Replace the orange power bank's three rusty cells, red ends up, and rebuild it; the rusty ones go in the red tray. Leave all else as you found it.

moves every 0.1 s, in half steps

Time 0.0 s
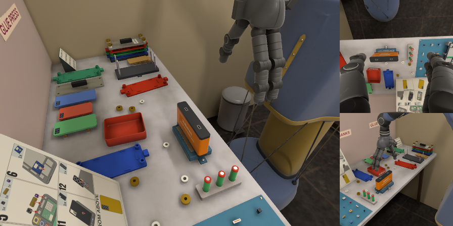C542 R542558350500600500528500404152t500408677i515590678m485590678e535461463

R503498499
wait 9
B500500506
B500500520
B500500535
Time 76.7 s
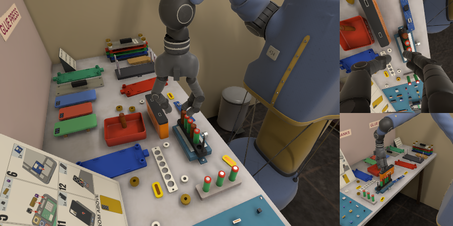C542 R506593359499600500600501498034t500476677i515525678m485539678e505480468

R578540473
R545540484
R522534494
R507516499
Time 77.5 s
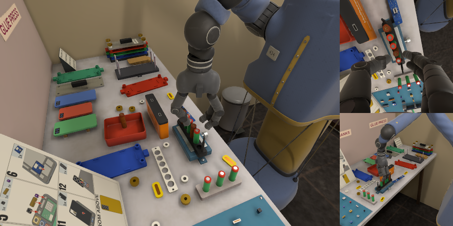C542 R517602356500600500600500498034t500476677i515525678m485539678e504484462

R503526499
R503530497
R503528497e491514490
R503520499
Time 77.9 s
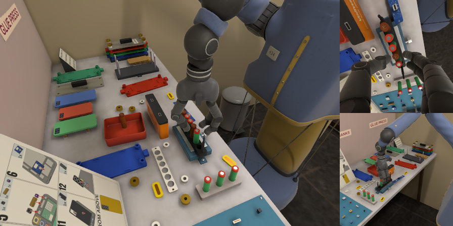C542 R517608356500600500600500498034t500476677i515525678m485539678e502487460

R503510499
hold
hold
hold
Rt500508500i500487500
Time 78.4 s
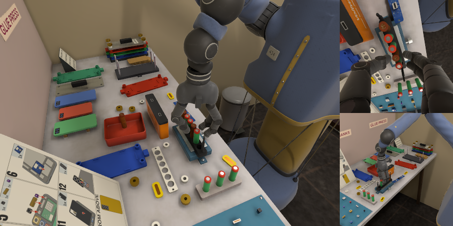C542 R517610356500600500600500498034t500476677i515525678m485539678e501488460

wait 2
Rt500506499
Rt500508498i500494498
Rt500511497i500492497
Rt500512496i500490496
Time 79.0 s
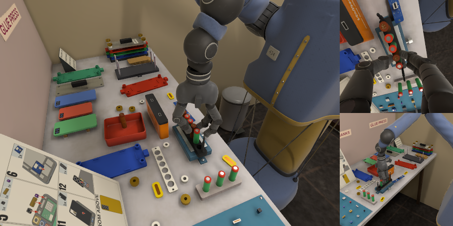C542 R517610356500600500600500498022t500483678i515515679m485539678e501488460

Rt500513494i500487494
R504498500i500485493
Rt500511494i500481492
hold
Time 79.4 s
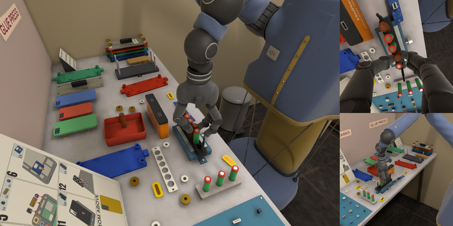C542 R517610356500600500600500498020t500485676i515517679m485539678e501488460

hold
R503494499
R503488499
R503482499
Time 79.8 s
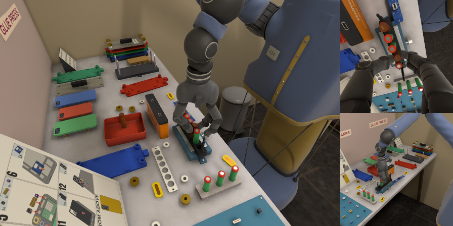C542 R517609356500600500600500498020t500485676i515516679m485539678e501488460

R503480499
R503478499
R503480499
R503486499
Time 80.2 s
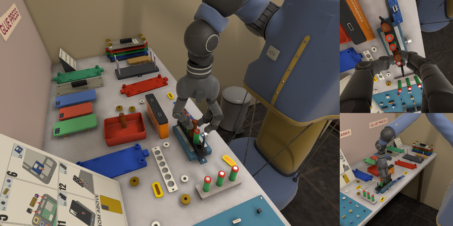C542 R517605356500600500600500498020t500485676i515516679m485539678e502486461

hold
hold
hold
R503486499
R503468499
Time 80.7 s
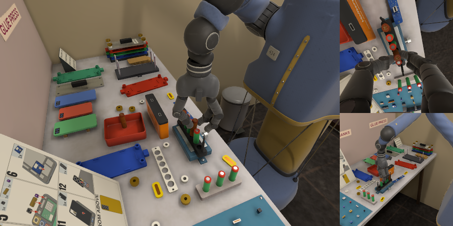C542 R517604356500600500600500498020t500485676i515516679m485539678e503485461

R503442499
R500424500e529462514
R488420504e529460518
R469424507e524466520
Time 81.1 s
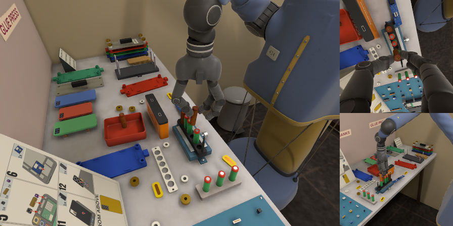C542 R516590356500600500600500498020t500485676i515516679m485539678e508478465

R436444513e510482523
R408464519e502492522
R391480525e494500521
R390488527e491506518
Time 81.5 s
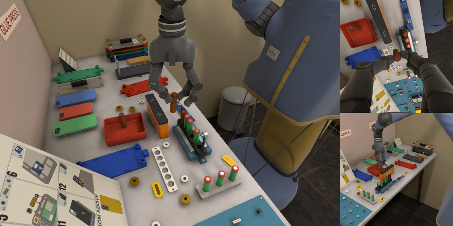C542 R498582360501600500600499498020t500485676i515516679m485539678e509475470

R393494526e489510511
R391500525e488512504
R391508525e485516500
R393518526e480522496
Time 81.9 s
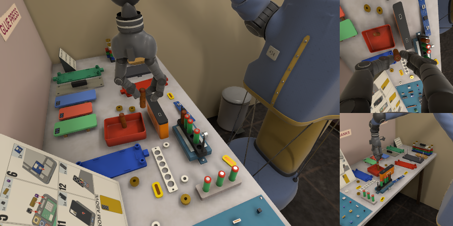C542 R475582365501600500600499498020t500485676i515516679m485539678e507477472

R404540524e472534495
R419562519e464544494
R451580510e461548495
R479580504e465546497
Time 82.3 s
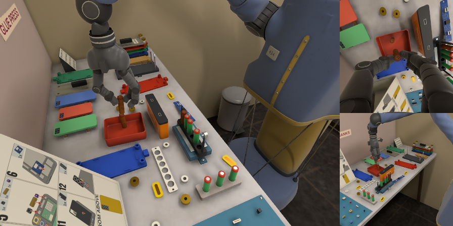C542 R458594370501600500600499498020t500485676i515516679m485539678e500485471

R497562501e473536498
R504542500
R505516498
hold
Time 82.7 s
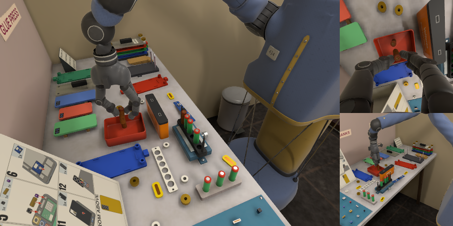C542 R457604370500600500600500498020t500485676i515516679m485539678e497490472

hold
hold
R503506499
R503516499
R503532499
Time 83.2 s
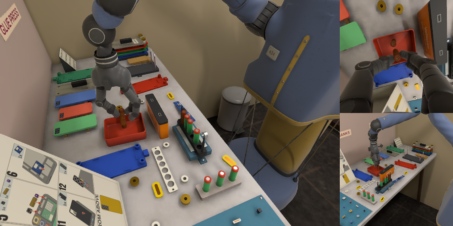C542 R457606370500600500600500498020t500485676i515516679m485539678e496491471

R503540499
R504538500
R504528500
R503520499
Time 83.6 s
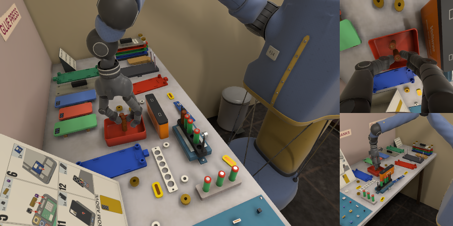C542 R457614370500600500600500498020t500485676i515516679m485539678e493495471

R503514499
R503506499
hold
hold
R503500499
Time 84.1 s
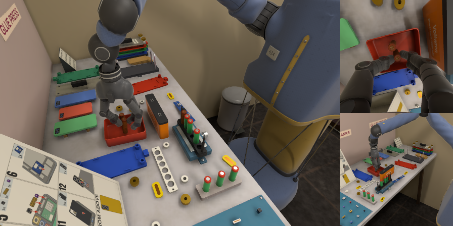C542 R457616370500600500600500498020t500485675i515516679m485539678e492496471

hold
hold
Rt500492500i500508500
Rt500487500i500513500
Rt500484500i500515500
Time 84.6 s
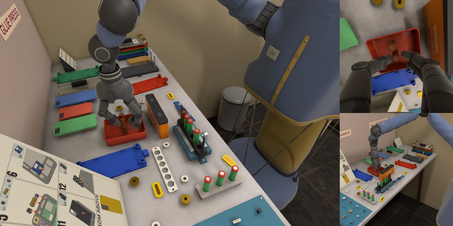C542 R457616370500600500600500498033t500476675i515524679m485539678e492497471

Rt500493500i500508500
Rt500502501i500499500
Rt500506501i500495500
hold
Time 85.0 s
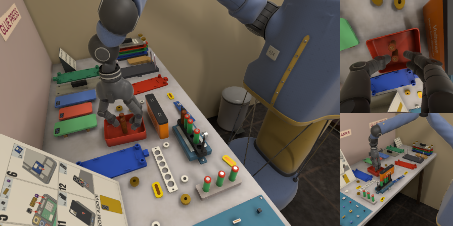C542 R457616370500600500600500498035t500475676i515526679m485539678e492497471

hold
hold
R503484499
R503468499e512486498
R504440500e520470499
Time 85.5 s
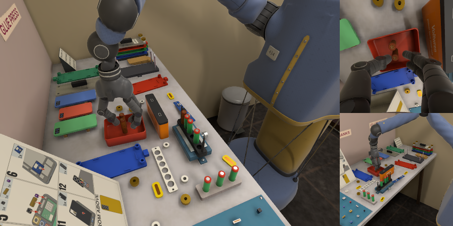C542 R457614370500600500600500498033t500476676i515525679m485539678e493495471

R513418499e527460502
R539408500e530454510
R566416501e530456516
R594436503e526462521
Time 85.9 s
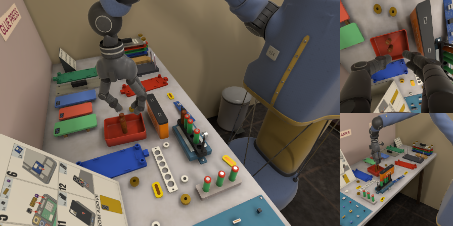C542 R464597370500600500600500498033t500476676i515524679m485539678e500485474

R609462503e519474523
R617482504e511484520
R621492503e506488517
R620504503e502494512
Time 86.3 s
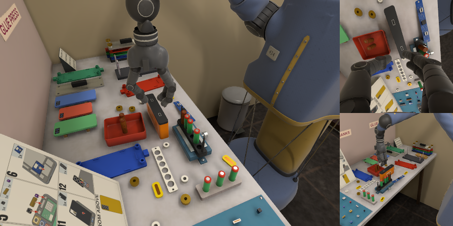C542 R487592371499600500600501498033t500476676i515524679m485539678e503479479

R618514502e498502506
R604528503e490512498
R583540503e483518493
R547542502e482522491
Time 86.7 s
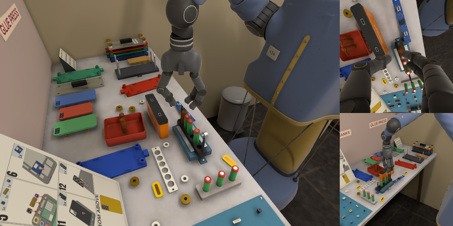C542 R508597372499600500600501498033t500476676i515524679m485539678e503480479

R522534500
R507518499
hold
hold
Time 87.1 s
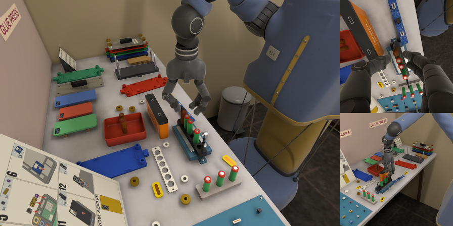C542 R510602372500600500600500498033t500476676i515524679m485539678e501482478

hold
R503506499
R503516499
R503526499
